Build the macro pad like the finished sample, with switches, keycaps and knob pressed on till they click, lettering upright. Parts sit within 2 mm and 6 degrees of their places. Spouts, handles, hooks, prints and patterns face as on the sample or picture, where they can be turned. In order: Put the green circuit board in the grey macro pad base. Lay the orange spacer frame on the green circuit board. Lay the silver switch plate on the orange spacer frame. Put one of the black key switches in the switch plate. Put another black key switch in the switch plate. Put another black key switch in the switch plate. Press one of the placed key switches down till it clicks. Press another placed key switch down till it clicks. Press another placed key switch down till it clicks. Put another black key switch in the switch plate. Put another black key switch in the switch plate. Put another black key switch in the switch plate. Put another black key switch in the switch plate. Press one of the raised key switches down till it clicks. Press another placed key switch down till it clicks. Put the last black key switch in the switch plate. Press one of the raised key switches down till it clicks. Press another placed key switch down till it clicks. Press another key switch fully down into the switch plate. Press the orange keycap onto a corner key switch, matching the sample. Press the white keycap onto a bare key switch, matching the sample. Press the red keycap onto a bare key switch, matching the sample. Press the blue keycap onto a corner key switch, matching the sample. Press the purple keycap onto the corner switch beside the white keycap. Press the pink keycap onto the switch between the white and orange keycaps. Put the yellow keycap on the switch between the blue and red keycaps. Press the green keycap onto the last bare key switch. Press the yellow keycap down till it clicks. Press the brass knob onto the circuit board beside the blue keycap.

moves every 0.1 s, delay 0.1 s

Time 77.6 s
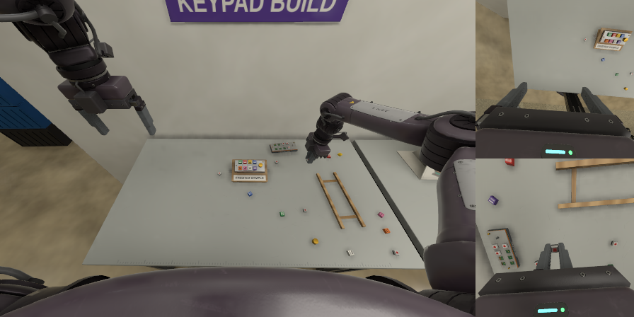C552 R585649366499600500511500401015e601551298 L433570326500600500600500501110e402496255 E500551

B541517500
B543518500
B542517500
B539515500
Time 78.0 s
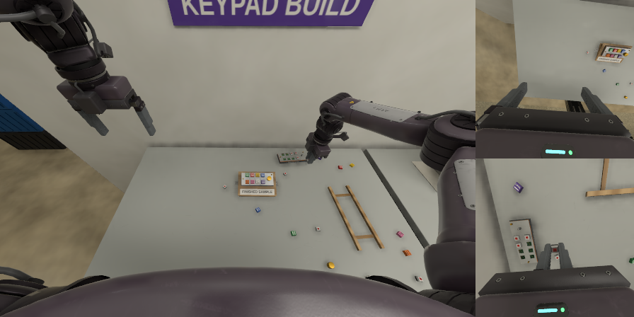C552 R585649365500600499511499401015e602550295 L433570324500600499600500501110e403496252 E500551

B534513500
B528511500
B521509500
B512505500
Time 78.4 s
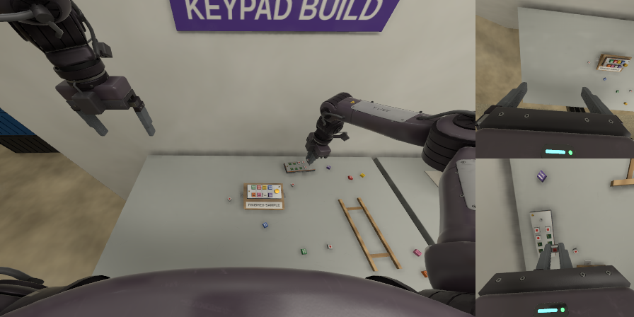C552 R585649364500600499511499401015e602550295 L433570324500600499600500501110e402496252 E500551

hold
hold
hold
hold
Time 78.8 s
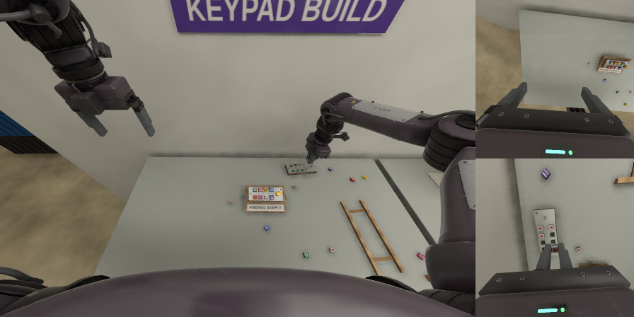C552 R585648364500600500511500401015e602550297 L433570324500600500600500501110e401496254 E500551

hold
hold
hold
hold
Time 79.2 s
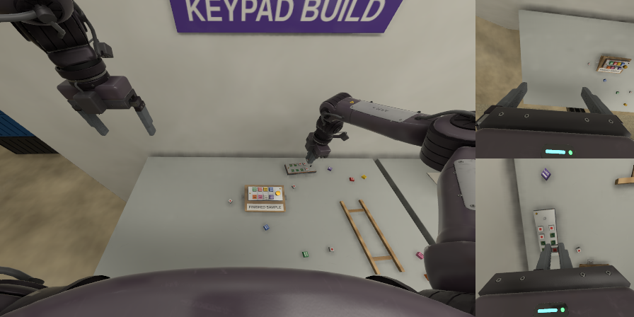C552 R585649365500600499511499401015e601551297 L433570325500600499600500501110e402496255 E500551

hold
hold
R500506500
R499514501
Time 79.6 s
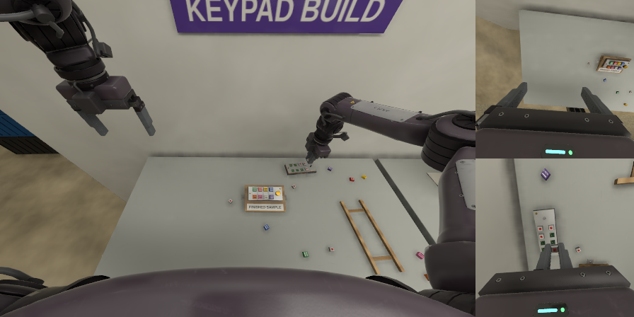C552 R585649365500600500511500401015e601550298 L433570324500600500600500501110e401496255 E500551

R499522502
R499527503
R499527502
R500523500
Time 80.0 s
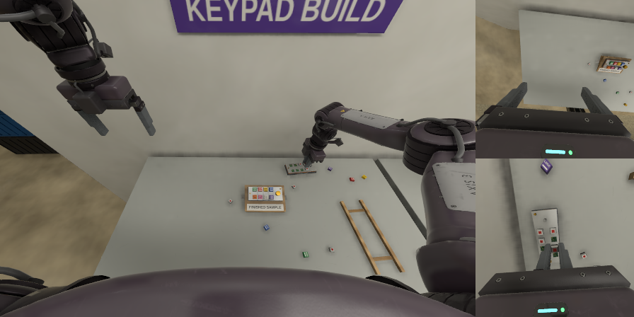C552 R585660366500600499511499401015e598556300 L433570324500600500600500501110e402496255 E500551

R500517499501500500500
R500512498
R499506498
hold
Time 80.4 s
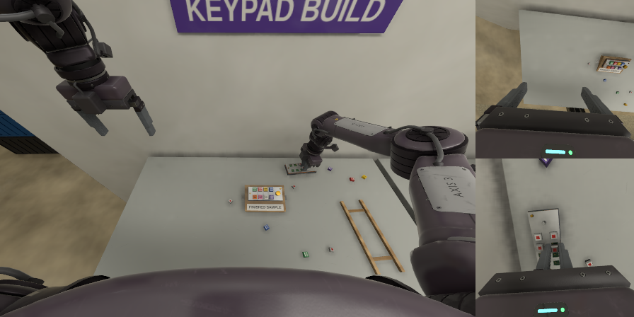C552 R585667366500600500511500401015e595561301 L433570324500600500600500501110e401496255 E500551

hold
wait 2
R501500498
R501502498
R500504498
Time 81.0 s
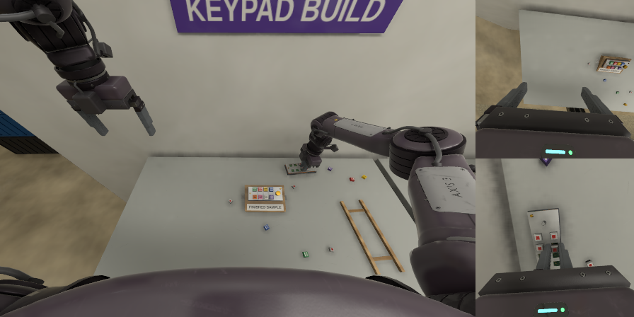C552 R585667366500600500511500401015e595562301 L433570324500600500600500501110e402496255 E500551

R499505499
R500507498
R500509498
R501508498
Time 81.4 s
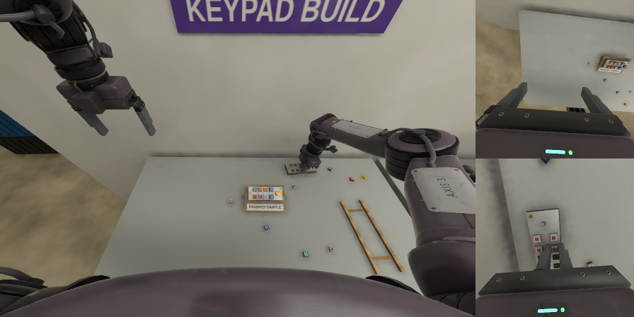C552 R585669367500600500511500401015e594563302 L433570325500600500600500501110e402496255 E500551

hold
R500506498500499500500
hold
hold
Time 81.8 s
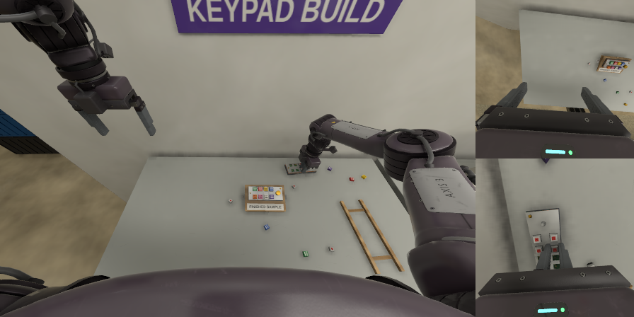C552 R585670367500600500511501401015e594564302 L433570325500600500600500501110e402496256 E500551

R501502498
R501499498500500500510
R500499498500500500507
hold
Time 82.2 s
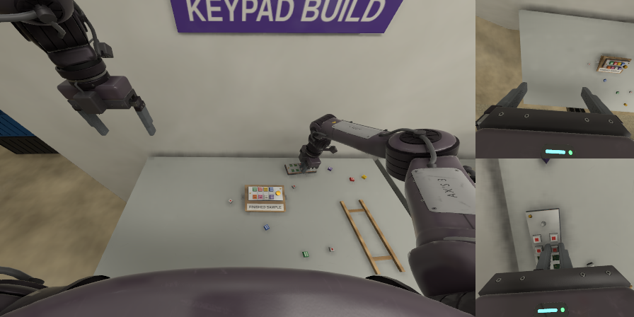C552 R585670366500600500511500401015e594563301 L433570325500600499600500501110e402496255 E500551

hold
hold
hold
R500497499
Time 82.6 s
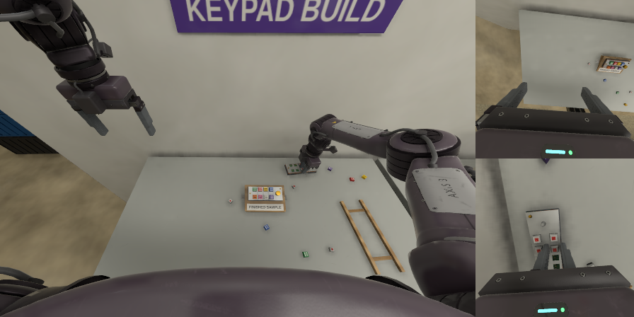C552 R585670366500600500511500401022e594563301 L433570324500600500600500501110e402496255 E500551

R500490499
R499483496500499500500
R493480487500496500500
R486482477500493500507
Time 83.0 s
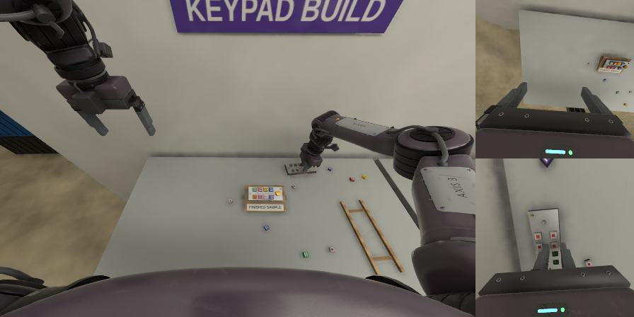C552 R584665365500600500512501401022e596561300 L433570324500600500600500501110e402496255 E500551

R480489467500488500500e518486490
R476497462500484500500
R476506462500483500500
R478513466500483500500
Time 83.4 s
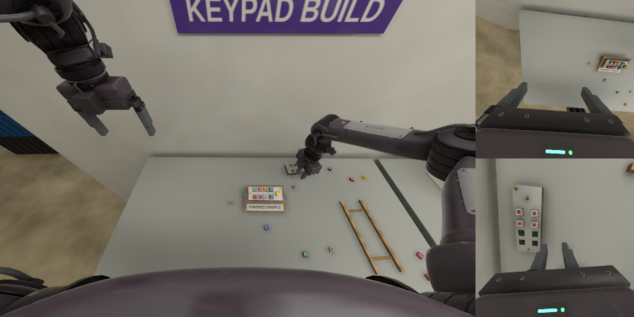C552 R575662352500600501532501405029e605555295 L433570324500600500600500501110e401496255 E500551

R486520478499486500500
R494523490499491500500
R498521497500495500500
R500515499
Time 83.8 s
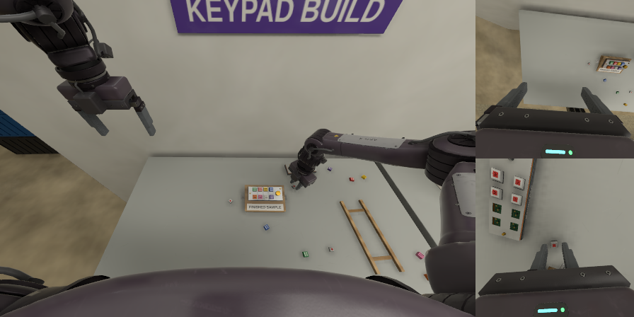C552 R570671344500600500549500413029e606558294 L433570325500600500600500501110e402496255 E500551

hold
R500501499
R500499499
hold
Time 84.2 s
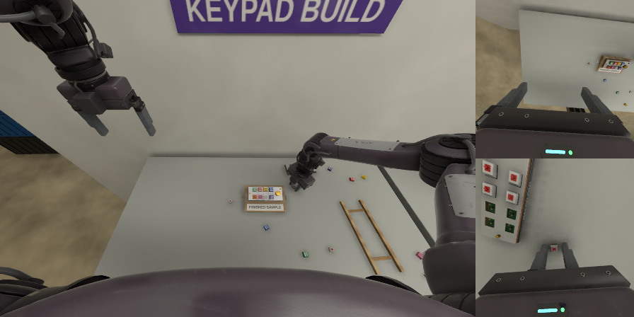C552 R570674344500600500549500413029e605560294 L433570324500600500600500501110e401496255 E500551

hold
hold
hold
R500499500
hold
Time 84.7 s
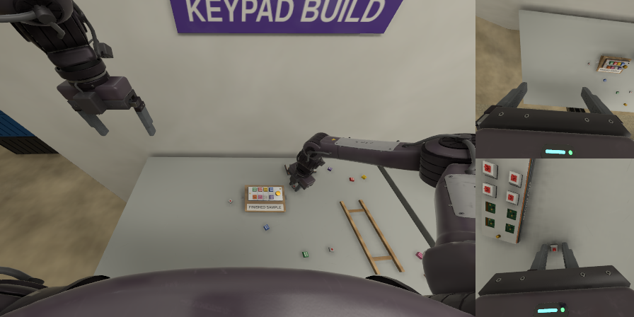C552 R570674344500600500549500413029e605560294 L433570325500600500600500501110e402496255 E500551

hold
hold
R500500499500500500471
hold
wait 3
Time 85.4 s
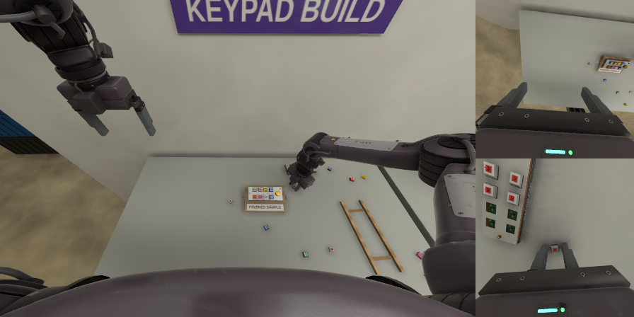C552 R570674344500600500549500413027e605560294 L433570325500600500600500501110e402496255 E500551

hold
hold
hold
R500494499500501500500
R500486499500504500500
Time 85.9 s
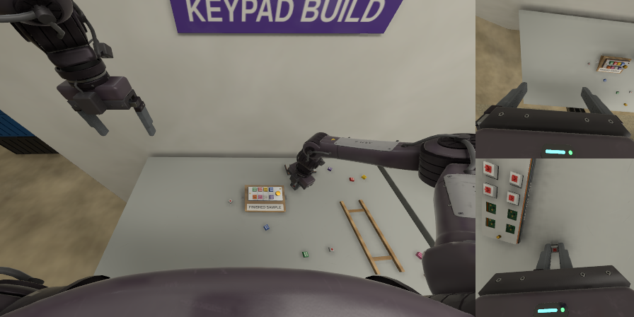C552 R570674344500600500549500413015e605560294 L433570325500600500600500501110e402496255 E500551

R502478506500506500500
R505473516500509500500
R508476527500510500500e488492511
R510485537500510500500e478497517
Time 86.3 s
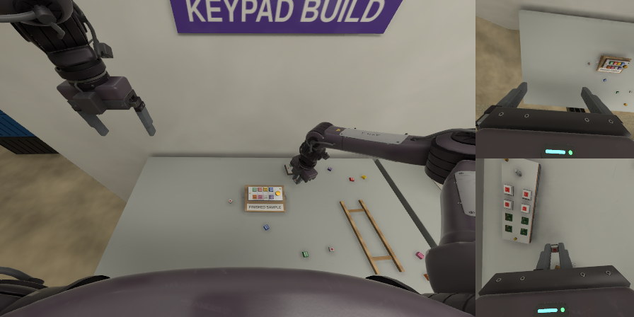C552 R571664349500600500539500408015e606557294 L433570325500600500600500501110e401496255 E500551

R510493542500510500500e470504519
R511498542500510500500e463509522
R510503536500511500500
R508507527501511499500
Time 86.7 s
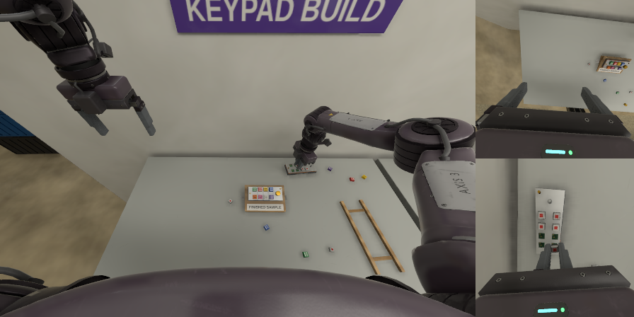C552 R576662367500600499524499403015e594557301 L433570325500600500600500501110e402496255 E500551

R505509516501509499500
R502511505501507500500
R501509499501504500500
R501504497
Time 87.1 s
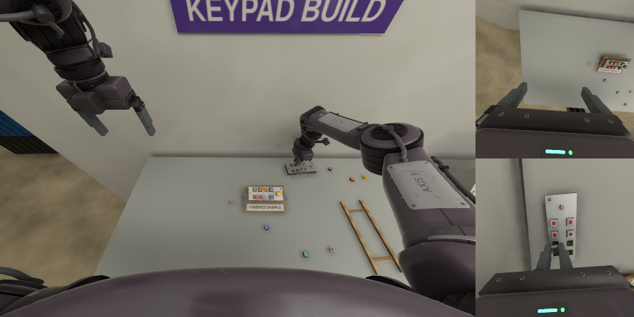C552 R578666374500600500512500401015e583564306 L433570324500600500600500501110e402496255 E500551

hold
hold
hold
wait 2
R500498496
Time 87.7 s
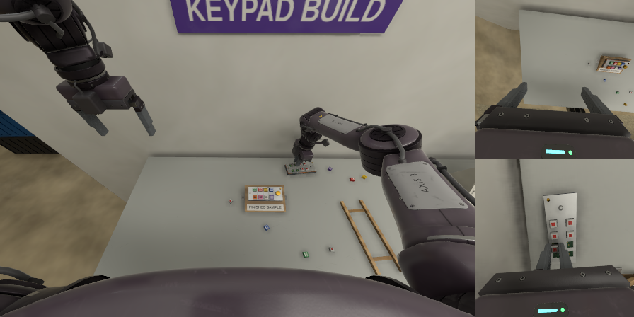C552 R578667374500600500511500401015e583564306 L433570324500600500600500501110e402496255 E500551

hold
hold
hold
R500501498
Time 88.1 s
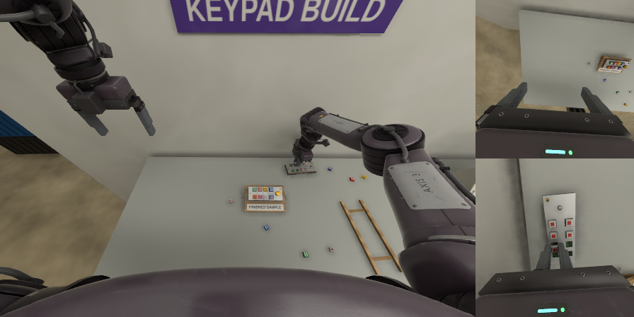C552 R578667374500600500511500401015e583564305 L433570324500600500600500501110e402496255 E500551

R501503498
R501503498
R500504498
R500507497
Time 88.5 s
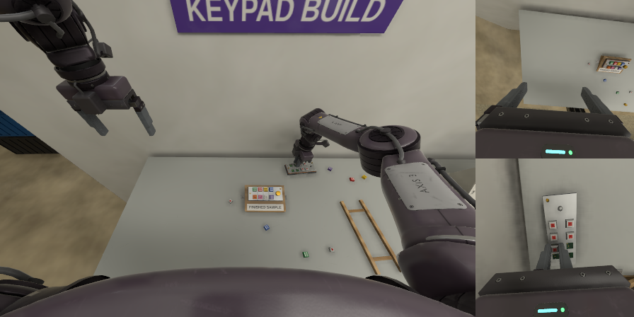C552 R578668374500600500511500401015e582565305 L433570324500600500600500501110e402496255 E500551

R500509497
hold
hold
hold
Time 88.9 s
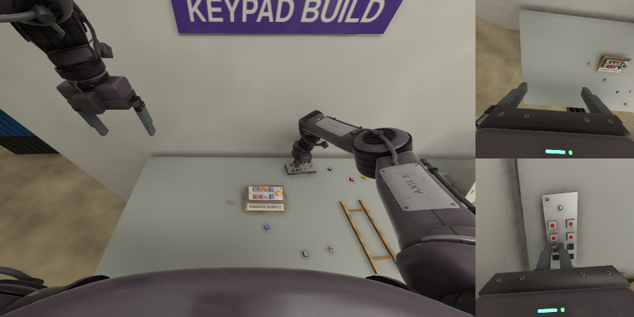C552 R578670375500600501511501401015e581567307 L433570325500600500600500501110e402496256 E500551

R501502498
R501499498500500500510
R501499498500500500507
hold
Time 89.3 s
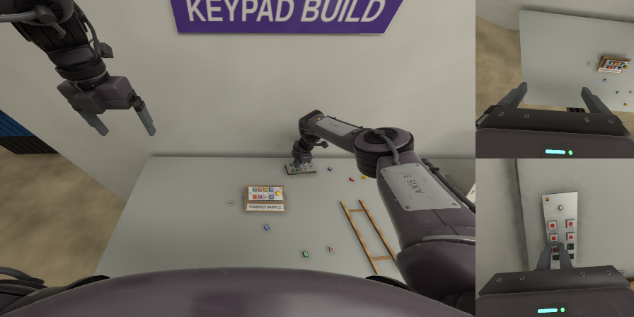C552 R578670374500600500511500401015e581567306 L433570325500600500600500501110e402496255 E500551

hold
hold
R500499497
R500497497
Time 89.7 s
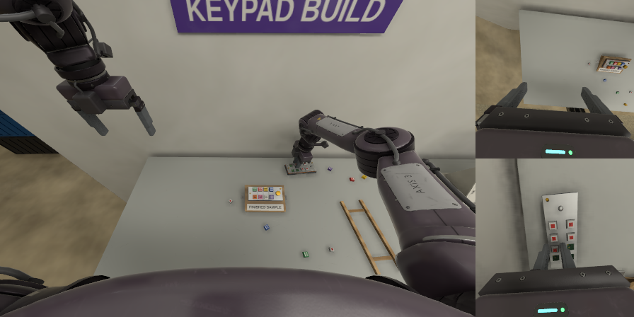C552 R578670374500600500511500401022e581566306 L433570324500600500600500501110e402496255 E500551

R500488497
R501480494500501500507
R503483478500502500500
R505489461500502500500e547490479
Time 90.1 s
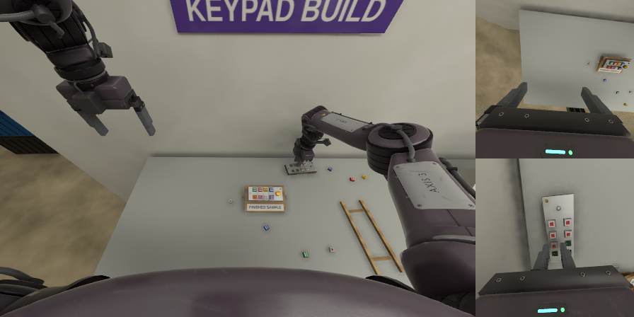C552 R578664372500600500510500401022e585563305 L433570324500600500600500501110e402496254 E500551

R507492451500502500500e549496473
R507496447e543495469
R506499445500501501500
R505500446499502501500
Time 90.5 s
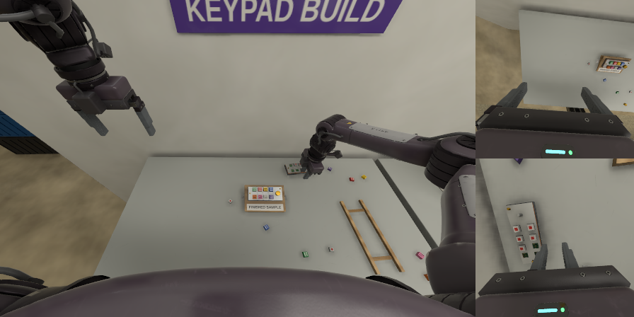C552 R581662351500600501508501400029e607559293 L433570324500600500600500501110e401496255 E500551

R505500446499502500500
R506500446500502500500
R507500445500502500500
R507500445499502500500
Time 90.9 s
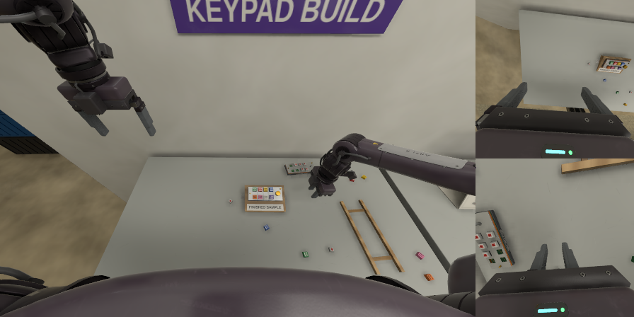C552 R585662327500600501504501400029e622558276 L433570325500600499600500501110e401496255 E500551

R506499446499502500500
R506500446500502500500
R506500446500502500500
R507500446499502500500 L499500499
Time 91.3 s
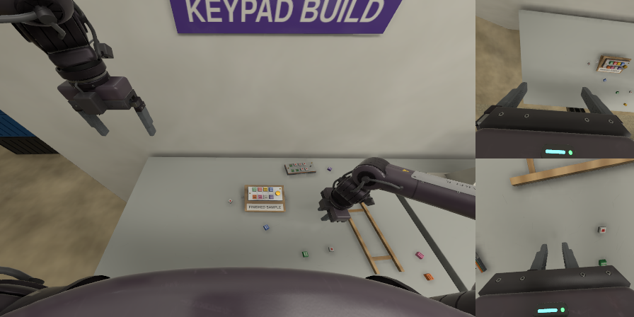C552 R588662304500600501501501400029e631557258 L433570325500600500600500501110e401496256 E500551

R507502447499502501500
R506506449500502501500
R504514461
R503522476500501500500
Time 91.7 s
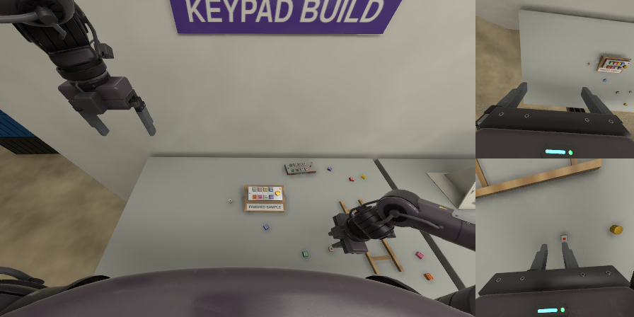C552 R591665282499600500498500400029e634554237 L433570325500600500600500501110e401496256 E500551

R501523489
R500519497
R499510500
hold
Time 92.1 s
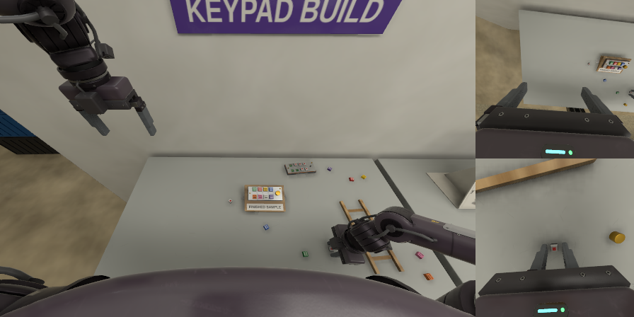C552 R592674277499600500497500400029e634555237 L433570325500600499600500501110e402496256 E500551

hold
hold
hold
R500500500
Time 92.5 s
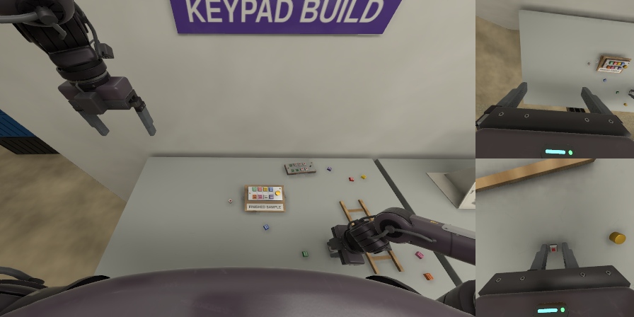C552 R592674277499600500497500400029e634555238 L433570325500600500600500501110e401496256 E500551

hold
hold
R499500499500501499471
hold
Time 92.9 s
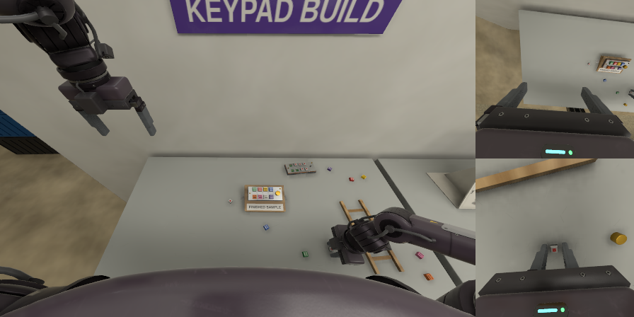C552 R592674277500600500497500400029e634555238 L433570325500600500600500501110e401496256 E500551

R499499499500500500500
hold
R500499500
hold
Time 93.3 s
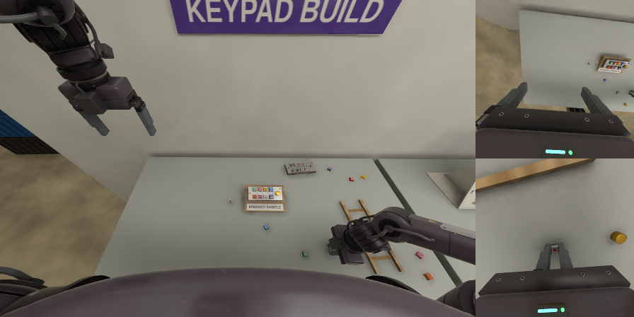C552 R592674277500600500496500400015e634555239 L433570325500600500600500501110e401496256 E500551

hold
R499492500
R499483501500499500500
R498476510
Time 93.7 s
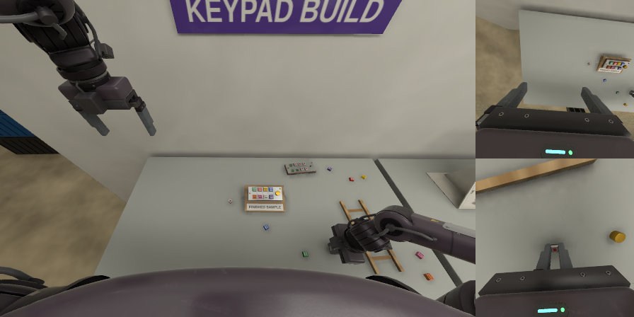C552 R591672278500600500497500400015e634555238 L433570325500600500600500501110e401496256 E500551

R496473523500499500500
R494479535500498500500
R493488544500498500500
R493495548500498500500e494505547
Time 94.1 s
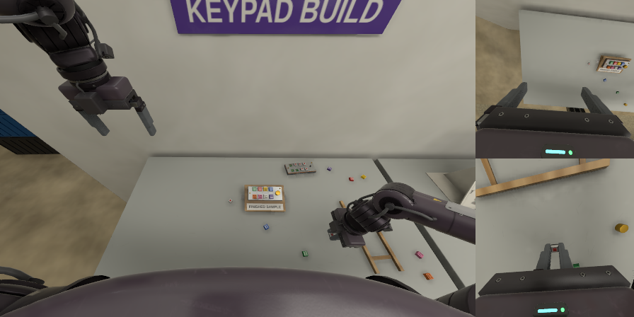C552 R590662290499600500499500400015e634555241 L433570325500600500600500501110e402496257 E500551

R493498548500498499500
R493498548501498499500
R492499546500498500500
R492499546500498500500
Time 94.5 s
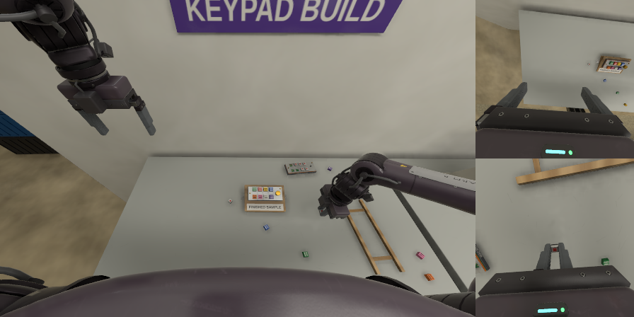C552 R587661311500600500502500400015e630556260 L433570325500600500600500501110e402496255 E500551

R492499547501498500500
R493500548501498500500e478500538
R493499548500498500500e474499539
R493499547500498500500
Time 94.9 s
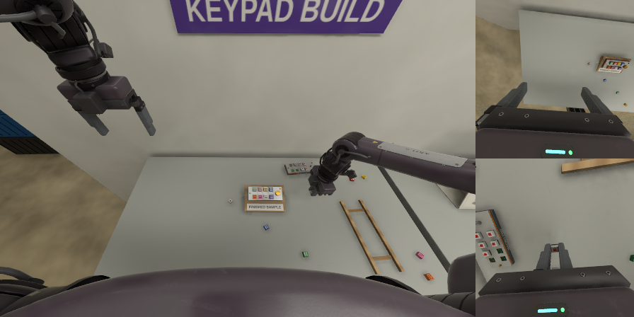C552 R583662333500600500505500400015e622558277 L433570325500600500600500501110e401496255 E500551

R492499547501498500500
R493499546501498500500
R494500545
R494504538501498500500
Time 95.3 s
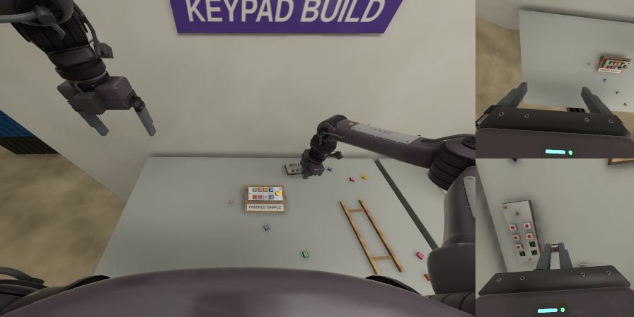C552 R580662354500600500508500400015e609559291 L433570325500600500600500501110e401496255 E500551

R495507529501498499500
R498510517501499499500
R500512505501499500500
R501509499
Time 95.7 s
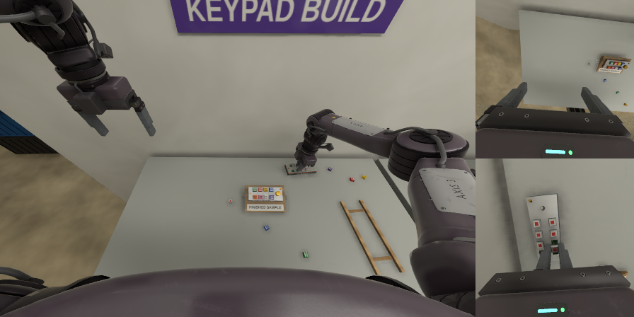C552 R578666366500600500511500401015e596562300 L433570324500600500600500501110e402496255 E500551

hold
hold
hold
hold
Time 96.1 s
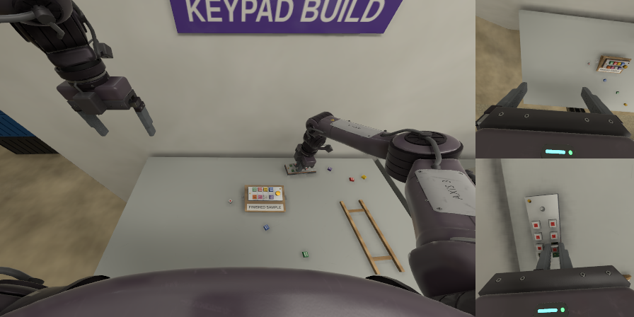C552 R578667366500600501511501401015e595564301 L433570324500600500600500501110e401496255 E500551

R500499498
hold
R501501498
R501503498
R500504498
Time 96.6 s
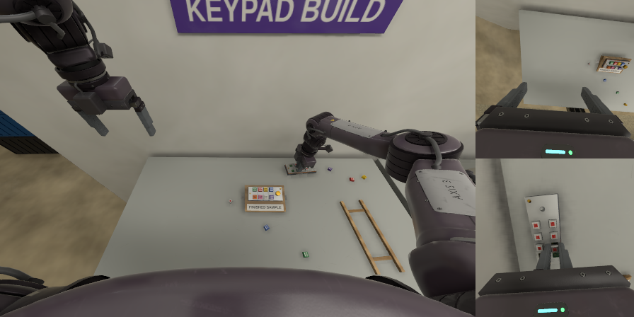C552 R578668366500600501511501401015e595564300 L433570324500600500600500501110e401496255 E500551

R499505499
R500507499
R500509498
hold
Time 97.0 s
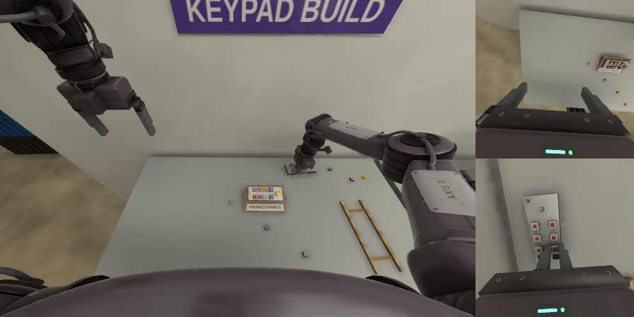C552 R578670366500600501511501401015e594565301 L433570325500600500600500501110e402496255 E500551

hold
R501507498499499500500
hold
hold
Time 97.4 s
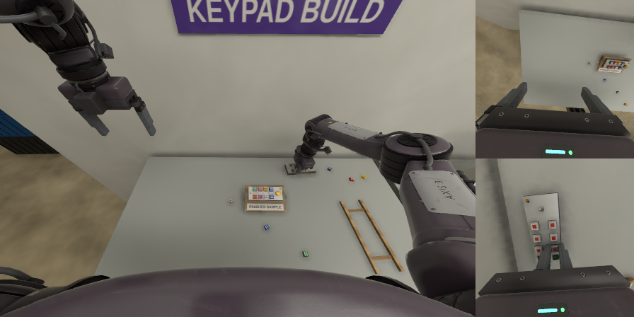C552 R579670367500600500511500401015e593566302 L433570325500600500600500501110e402496256 E500551

R501503498
R501500498500500500510
R501499498500500500507
hold
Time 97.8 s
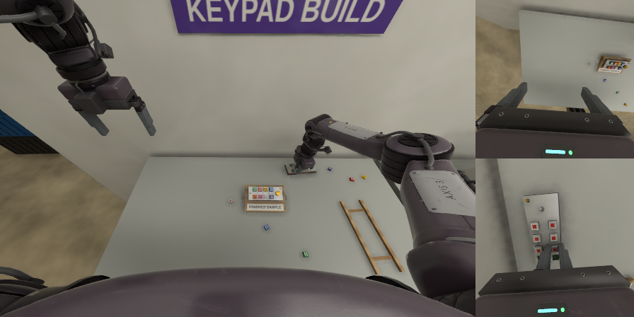C552 R578670366500600500511500401015e593566301 L433570325500600500600500501110e402496255 E500551

hold
R500497498
R500488498500498500500
R499477498500495500507
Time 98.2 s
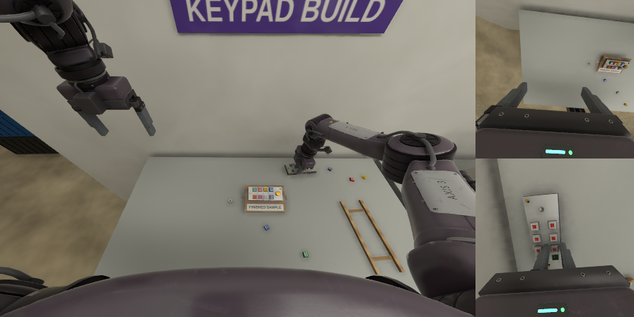C552 R578669366500600500512500401022e594565301 L433570324500600500600500501110e402496255 E500551

R492467495500493500500e506479500
R483461491500491500500
R470468484500490500500
R459480478500490500500
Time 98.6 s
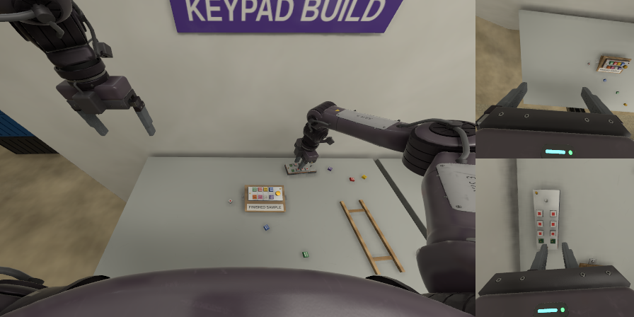C552 R573654363500600501524501403029e598556299 L433570324500600500600500501110e401496255 E500551

R454491476500490500500
R452497477500490500500
R451500476499490500500e483499511
R451499476499490500500
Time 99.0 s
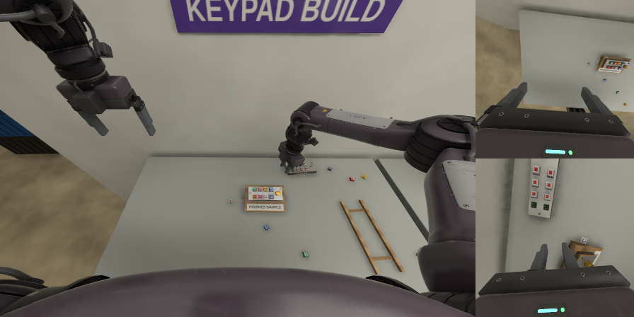C552 R553651353500600501538501408029e598554300 L433570325500600500600500501110e402496255 E500551

R452499476500490500500
R452500475500490500500
R452500475500490500500
R452500475500490500500
